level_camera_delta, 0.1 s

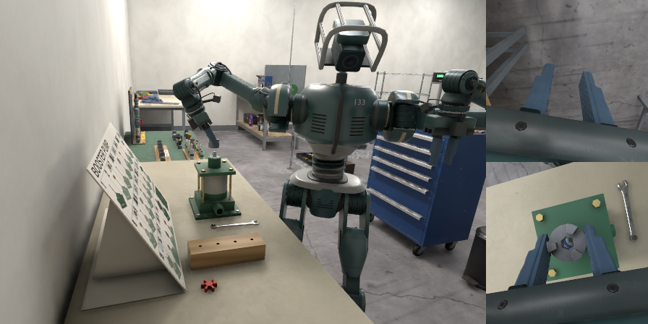R -95 260 1092, 48 87 14, 28 0 -96, 39. L 557 221 817, 0 100 1, 100 0 6, 31. Base. Camera 523, 1 29 96, 100 -4 0

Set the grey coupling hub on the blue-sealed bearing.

R502501500500498500461 L500500500 B500500500
